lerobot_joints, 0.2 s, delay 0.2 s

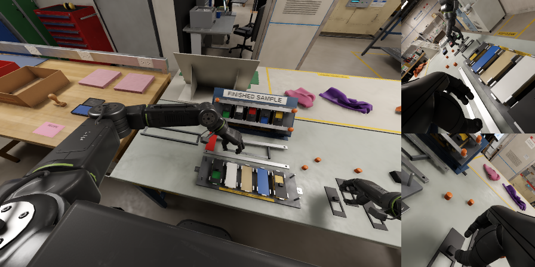R joints 98 112 -119 126 59 -39 25, 353 -440 932, 0 0 -100, 100 1 0, 14, tips 13 21 104, 13 58 105, 6 36 62, -8 34 55, -18 33 50. L joints 71 30 -87 101 91 -47 -30, 441 -45 941, 1 -11 -99, 6 99 -10, 31, tips 12 -18 104, 20 -62 105, 6 -62 105, -8 -34 55, -18 -33 50. Torso joints 764. Base. Camera 126 15 1427, 60 14 -79, 22 -97 0
{"right_j1.pos": 97.6, "right_j2.pos": 112.2, "right_j3.pos": -119.1, "right_j4.pos": 125.8, "right_j5.pos": 59.0, "right_j6.pos": -39.2, "right_j7.pos": 24.9, "right_grip.pos": 17, "right_thumb_x.pos": 12.7, "right_thumb_y.pos": 21.1, "right_thumb_z.pos": 104.2, "right_index_x.pos": 12.5, "right_index_y.pos": 58.0, "right_index_z.pos": 105.4, "right_middle_x.pos": 5.5, "right_middle_y.pos": 36.5, "right_middle_z.pos": 61.9, "right_ring_x.pos": -8.1, "right_ring_y.pos": 33.6, "right_ring_z.pos": 55.1, "right_little_x.pos": -18.1, "right_little_y.pos": 33.2, "right_little_z.pos": 49.9, "left_j1.pos": 70.8, "left_j2.pos": 29.6, "left_j3.pos": -87.0, "left_j4.pos": 101.0, "left_j5.pos": 91.4, "left_j6.pos": -47.1, "left_j7.pos": -30.1, "left_grip.pos": 39, "left_thumb_x.pos": 12.5, "left_thumb_y.pos": -17.7, "left_thumb_z.pos": 104.5, "left_index_x.pos": 20.0, "left_index_y.pos": -61.7, "left_index_z.pos": 105.2, "left_middle_x.pos": 5.5, "left_middle_y.pos": -61.6, "left_middle_z.pos": 105.3, "left_ring_x.pos": -8.0, "left_ring_y.pos": -33.8, "left_ring_z.pos": 55.3, "left_little_x.pos": -17.5, "left_little_y.pos": -32.7, "left_little_z.pos": 49.6, "t1.pos": 763.6, "forward.pos": 0.0, "left.pos": 0.0, "turn_left.pos": 0.0}

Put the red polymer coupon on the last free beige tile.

{"right_j1.pos": 97.6, "right_j2.pos": 112.3, "right_j3.pos": -119.1, "right_j4.pos": 125.8, "right_j5.pos": 58.9, "right_j6.pos": -39.2, "right_j7.pos": 24.9, "right_grip.pos": 16, "right_thumb_x.pos": 12.8, "right_thumb_y.pos": 21.2, "right_thumb_z.pos": 104.2, "right_index_x.pos": 12.2, "right_index_y.pos": 57.0, "right_index_z.pos": 105.4, "right_middle_x.pos": 5.5, "right_middle_y.pos": 36.6, "right_middle_z.pos": 62.1, "right_ring_x.pos": -8.1, "right_ring_y.pos": 33.7, "right_ring_z.pos": 54.5, "right_little_x.pos": -18.0, "right_little_y.pos": 33.2, "right_little_z.pos": 50.0, "left_j1.pos": 71.7, "left_j2.pos": 35.6, "left_j3.pos": -85.7, "left_j4.pos": 99.9, "left_j5.pos": 92.8, "left_j6.pos": -50.0, "left_j7.pos": -39.0, "left_grip.pos": 61, "left_thumb_x.pos": 12.5, "left_thumb_y.pos": -8.1, "left_thumb_z.pos": 104.5, "left_index_x.pos": 19.9, "left_index_y.pos": -70.0, "left_index_z.pos": 105.1, "left_middle_x.pos": 5.5, "left_middle_y.pos": -70.0, "left_middle_z.pos": 105.3, "left_ring_x.pos": -8.1, "left_ring_y.pos": -33.8, "left_ring_z.pos": 55.3, "left_little_x.pos": -17.3, "left_little_y.pos": -32.6, "left_little_z.pos": 49.6, "t1.pos": 763.6, "forward.pos": 0.0, "left.pos": 0.1, "turn_left.pos": 0.0}
